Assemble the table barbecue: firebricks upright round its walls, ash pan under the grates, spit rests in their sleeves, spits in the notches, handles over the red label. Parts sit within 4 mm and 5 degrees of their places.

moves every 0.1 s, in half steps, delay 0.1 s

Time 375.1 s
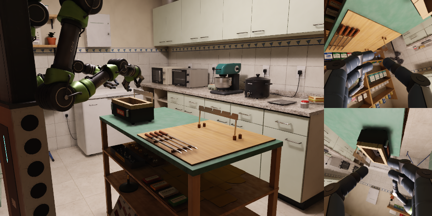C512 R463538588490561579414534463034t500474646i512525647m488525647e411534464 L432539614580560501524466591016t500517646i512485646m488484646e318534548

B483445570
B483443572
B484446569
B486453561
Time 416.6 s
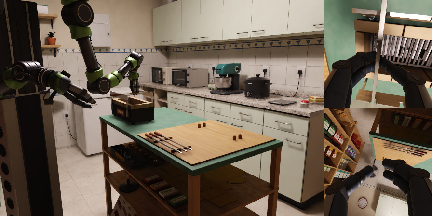C512 R438539468576560525447534578015t500483645i512516646m488516647e308534494 L454560670506599491446511583000t500509644i512491646m488491646e413538598

hold
Lt500478488m500523488
hold
hold
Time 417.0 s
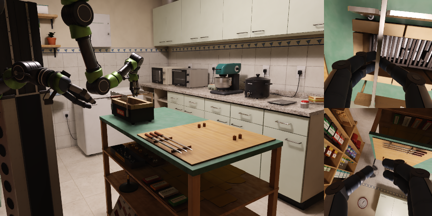C512 R438539468576560525447534578015t500483645i512516646m488516647e308534494 L454562670506599491446511583001t500509644i512491646m488491646e412538597

hold
hold
L497496496
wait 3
Lt500483491i500517491m500517491
Lt500494498i500506498m500506498
Lt500501500i500499500m500499500
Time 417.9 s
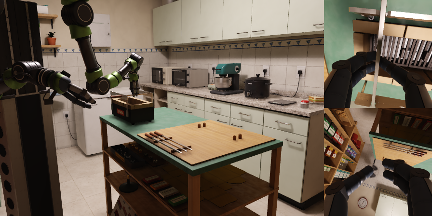C512 R438539468576560525447534578015t500483645i512516646m488516647e308534494 L454562670506599491446511583001t500509644i512491646m488491646e412538597

Lt500502500i500498500m500498500
Lt500502500i500497500m500497500
Lt500502500i500497500m500497500
hold
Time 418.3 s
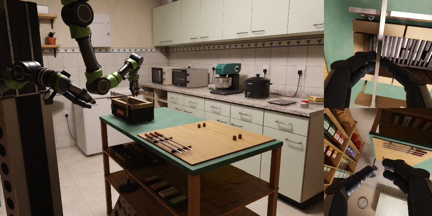C512 R438539468576560525447534578015t500483645i512516646m488516647e308534494 L454562670506599491446511583006t500512645i512489647m488489646e412538597

Li500498500m500498500
Lt500502500i500498500
Lt500502500m500499500
Lm500499500
Lt500501500
L499492497t500501500
L503460490500504500500
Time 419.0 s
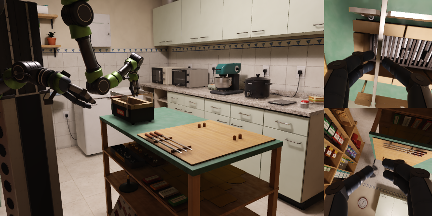C512 R438539468576560525447534578015t500483645i512516646m488516647e308534494 L454562670506599491446511583013t500515645i512485647m488486647e412538597

L508428475500510500500
L522428448500522500500
L535450419500536500500
L546476398500546500500
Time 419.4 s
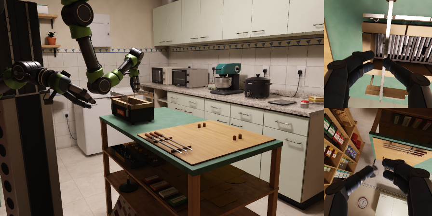C512 R438538468576560525447534578015t500483645i512516646m488516647e308534494 L456553666505599491452511587013t500516645i512485647m488485647e414538598

L550490386500550500500
L553496385500552500500
L553498385498552499500
L553498385498552499500
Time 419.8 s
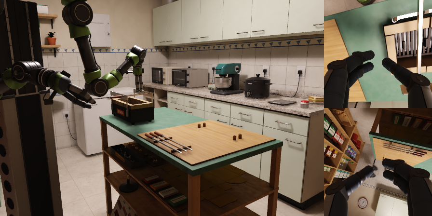C512 R438539468576560525447534578015t500483645i512516646m488516647e308534494 L464552649502599490476510597014t500516645i512485647m488485647e412540591

L553498385498552499500
L553500385498552499500
L553500385498552499500
L551500385498550499500
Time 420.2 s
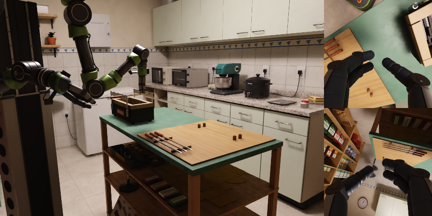C512 R438539468576560525447534578015t500483645i512516646m488516647e308534494 L473551631499599490504510599014t500516645i512485647m488485647e409541585

L551498385498550499500
L553498385498550499500
L553498385498552499500
L553498385498552499500
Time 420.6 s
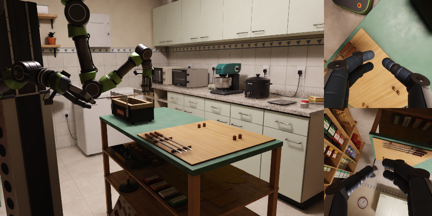C512 R438539468576560525447534578015t500483645i512516646m488516647e308534494 L481552613496599490531511595014t500516645i512485647m488485647e408541581

L553498385498552499500
L553498385498552499500
L552500387498552499500
L552500387498552499500
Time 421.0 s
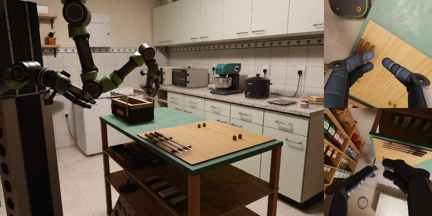C512 R438539468576560525447534578015t500483645i512516646m488516647e308534494 L489551595493599492556511582014t500516645i512485647m488485647e410541579

L553498385498552499500
L553498385498550499500
L550498391498548499500
L535498419498536499500
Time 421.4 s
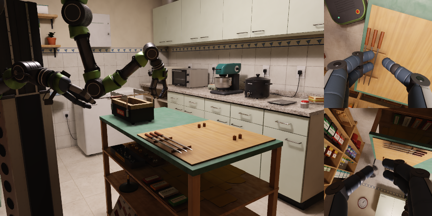C512 R438539468576560525447534578015t500483645i512516646m488516647e308534494 L498552577491599494577511563014t500516645i512485647m488485647e416540577

hold
hold
hold
hold
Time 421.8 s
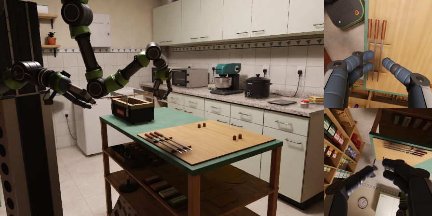C512 R439539468576560525447534578015t500483645i512516646m488516647e308534494 L501551569490599494584511553014t500516645i512485647m488485647e419539575

hold
hold
hold
L499500502
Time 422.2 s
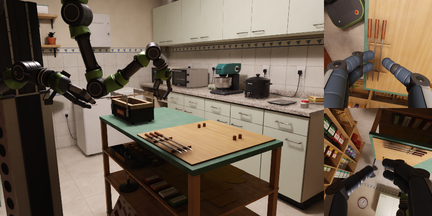C512 R438539468576560525447534578015t500483645i512516646m488516647e308534494 L501552569490599494584511553014t500516645i512485647m488485647e419539575

hold
hold
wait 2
L508532484
L517566468
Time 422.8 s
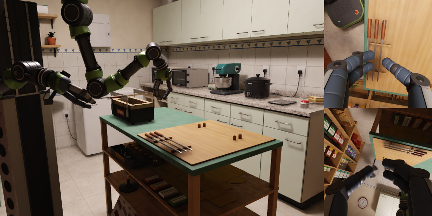C512 R438539468576560525447534578015t500483645i512516646m488516647e308534494 L502552569491599494584511553014t500516645i512485647m488485647e419539575

L526596455
L529606449
L529610448
L529610448
